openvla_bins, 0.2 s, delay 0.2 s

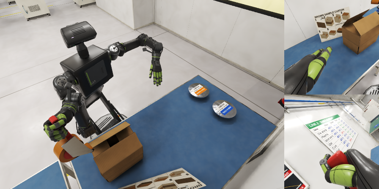R -273 150 502, 60 54 -58, -79 30 -54, 0, tips 52 69 90, 19 33 75, 6 31 76, -8 27 75, -19 27 75. L 56 -130 1107, -37 68 63, -33 -73 59, 29, tips 56 -104 74, 27 -144 97, 4 -153 102, -18 -144 98, -39 -120 89. Base. Camera 1851, -3 -66 -75

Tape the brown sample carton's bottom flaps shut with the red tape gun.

128 129 128 129 129 133 0 128 128 128 128 128 128 128 128 128 128 128 128 128 128 128 109 152 109 121 138 124 77 128 128 128 128 128 128 128 128 128 128 128 128 128 128 128 128 128 128
